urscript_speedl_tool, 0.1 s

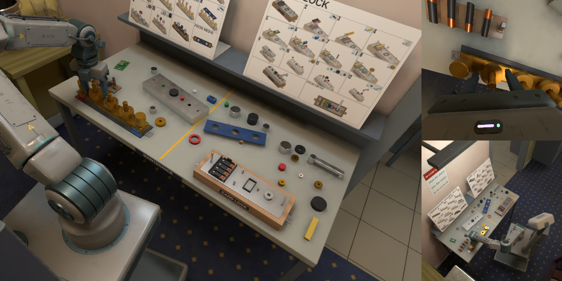R -345 688 807, 1 100 0, 98 0 -19, 60. Base. Camera 745, 8 75 66, 99 -11 0

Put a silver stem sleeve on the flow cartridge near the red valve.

speedl(in_tool([0.026, 0.019, -0.125, 0.00, 0.00, -0.30]), a=5)
rq_move(115)
set_base([0.000, 0.000, 0.00])
